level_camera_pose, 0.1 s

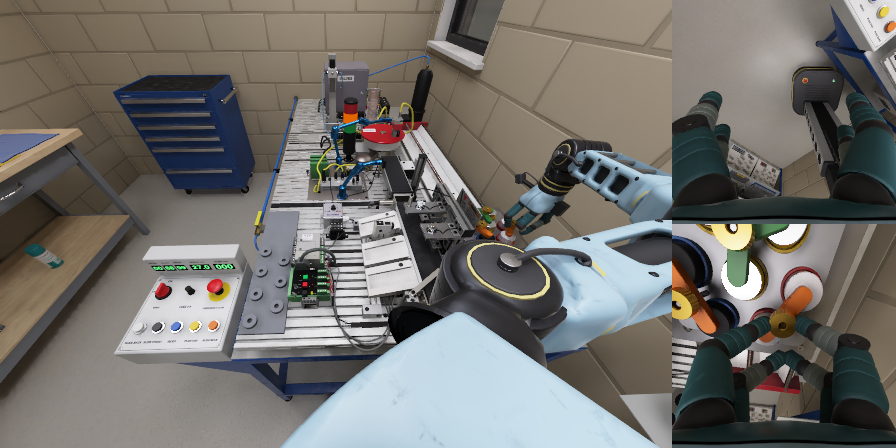R 521 464 437, 0 100 0, 97 0 24, 18, tips 19 -18 130, 19 16 131, -19 6 127, -19 -4 126. L -445 268 -68, 0 100 0, 70 0 72, 112, tips 19 66 131, 19 -66 131, -19 -66 131, -19 66 131. Base. Head -46 46. Camera 572, 0 72 70, 100 0 0
R630616359500600500597500524018t500500500i500500500m500500500r500500500 L389567233500600500570500572112t500500500i500500500m500500500r500500500 B500500500 E500500

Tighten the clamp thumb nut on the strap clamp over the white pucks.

R627616359500600501592500460003t500521491i500468483m500483489r500518489
